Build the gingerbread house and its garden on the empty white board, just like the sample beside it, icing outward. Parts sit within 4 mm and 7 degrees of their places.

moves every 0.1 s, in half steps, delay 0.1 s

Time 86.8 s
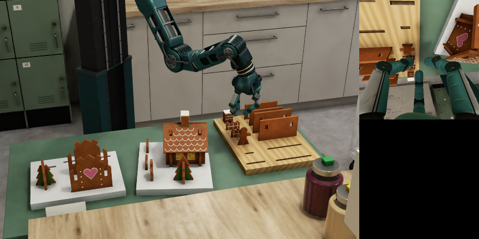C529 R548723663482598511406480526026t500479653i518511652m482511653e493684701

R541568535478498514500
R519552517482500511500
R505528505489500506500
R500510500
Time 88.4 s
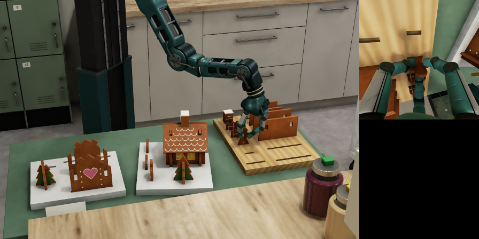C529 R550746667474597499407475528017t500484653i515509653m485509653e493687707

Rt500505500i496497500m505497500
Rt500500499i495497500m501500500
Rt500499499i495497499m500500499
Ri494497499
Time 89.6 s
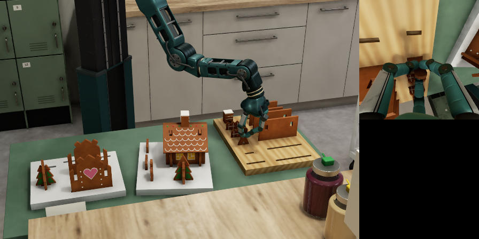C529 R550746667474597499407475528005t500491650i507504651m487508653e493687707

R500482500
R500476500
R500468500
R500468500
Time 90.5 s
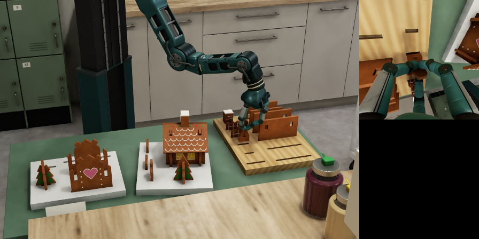C529 R550738667474597499407475528005t500491650i507504651m487508653e494686707

R478474500496504501500
R458456502494506499500
R442440505491506498500
R423428504489510496500
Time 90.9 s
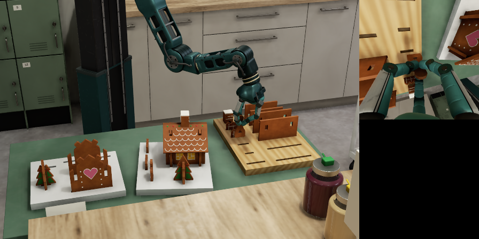C529 R543730667475597496408478532005t500491650i507504651m487508653e488690710

R409422502487514498500
R396426499486516501500
R385432495484518503500
R378444488485520505500
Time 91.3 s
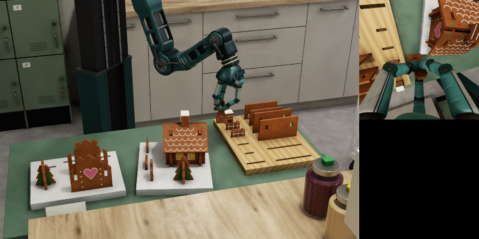C529 R523715667476596488412483544005t500491650i507504651m487508653e478694714

R373454483487524508500
R372466477488526510500
R369474473490526514500
R369482471493526518500
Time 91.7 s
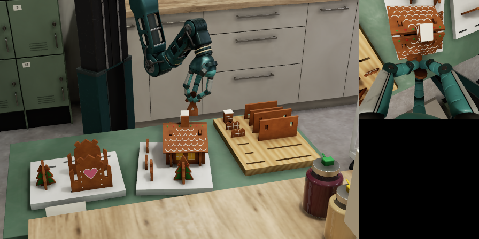C529 R496707663469594485421483560005t500491650i507504651m487508653e469697716

R370488467495526519500
R371496461497526519500
R370500457500524520500
R370506455506520519500
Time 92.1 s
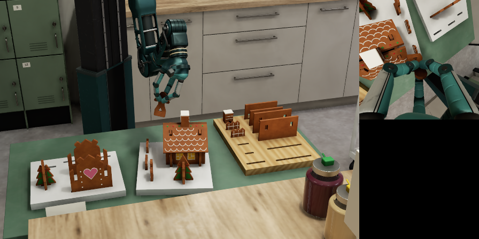C529 R473706657457590489434477572005t500491650i507504651m487508653e465697716

R370510455510518519500
R372512454511514516500
R372514454513512516500
R370518455516506511500
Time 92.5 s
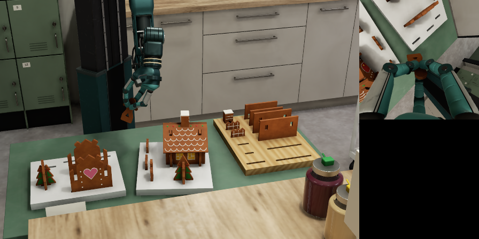C529 R443708647445584503447463577005t500491650i507504651m487508653e459696709

R370522455518502507500
R370524455517498503500
R370526457516492499500
R370532459517486495500
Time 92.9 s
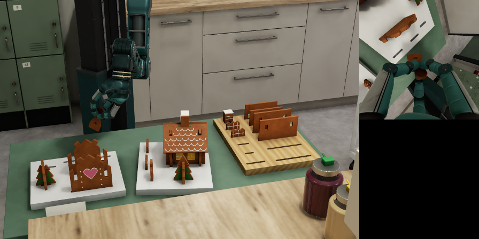C529 R417713639444582513448453571005t500491650i507504651m487508653e450693699

R373538460517482491500
R377548464514476485500
R386556468512468479500
R404564475509464474500
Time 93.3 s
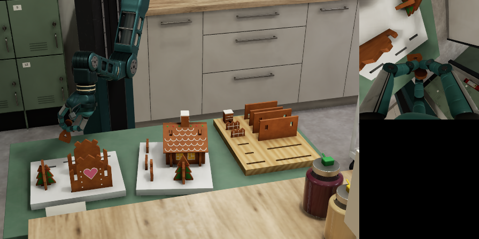C529 R392722632450585514433451556005t500491650i507504651m487508653e436686690

R423568482507462470500
R445568490502464469500
R464560492499466470500
R481546497496474476500
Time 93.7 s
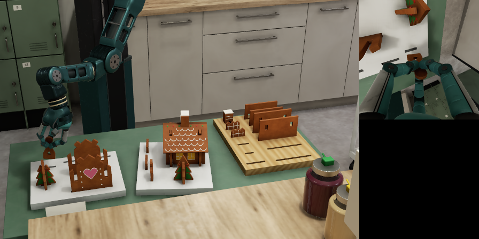C529 R381735629464593507414464537005t500491650i507504651m487508653e426680686

R492528499495484485500
R498514500497492492500
hold
Rt500505498i488494492
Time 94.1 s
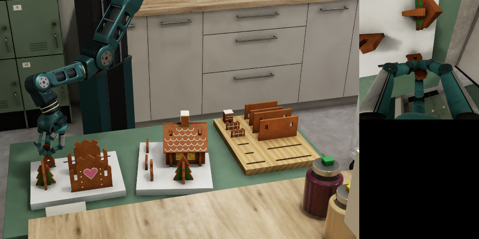C529 R379740628473596501408474528005t500491650i507504651m487508653e419676684

hold
R500500502
R499502508502498500500
R498504513
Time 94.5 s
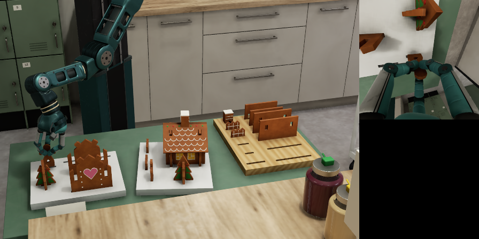C529 R379740629473596501408474528005t500491650i507504651m487508653e419676685

R500506510
R499506504
R500504500500500502500
R500504500
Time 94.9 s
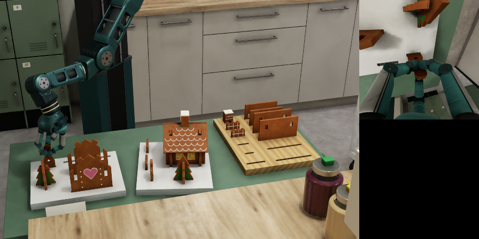C529 R379741630473596502407474527005t500491650i507504651m487508653e419676685

R500506500
R500508500
R500510500
R500512500
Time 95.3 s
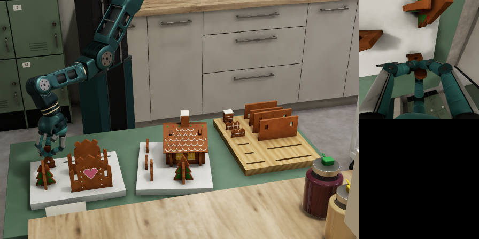C529 R379743630473596502408473527005t500491650i507504651m487508653e419676685

R500514500
R500514500
R500510500
R500506500t500506497i488495493
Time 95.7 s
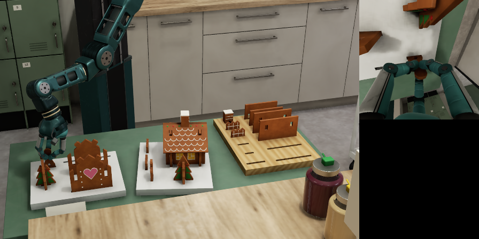C529 R379746630473596502408473527005t500491650i507504651m487508653e419676685

R500502500i488495493
Ri488495493
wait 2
Rt500504497i491495494m515492492
Rt500498500i499499498m507496496
Rt500490502i508505501m498501499
Rt500488502i511506501m495503499
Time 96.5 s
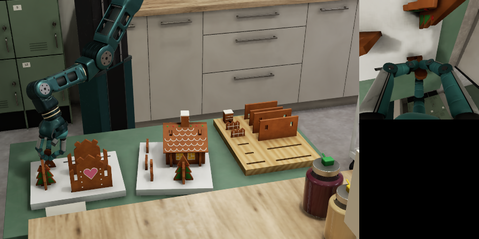C529 R379746630473596502408473527007t500490650i508505651m487508653e419676685

Rt500488502i511507501m494503499
Rt500494501
R500500500t500499500i503502500m498501500
Ri500500501
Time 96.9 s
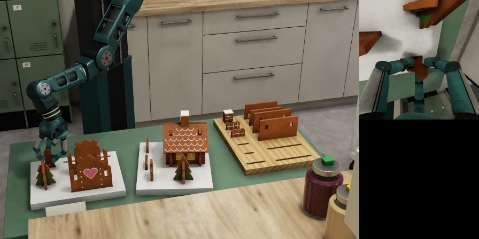C529 R379746630473596502408473527026t500478652i518511652m482511652e419676685

Rt500501500
hold
R500500500
hold
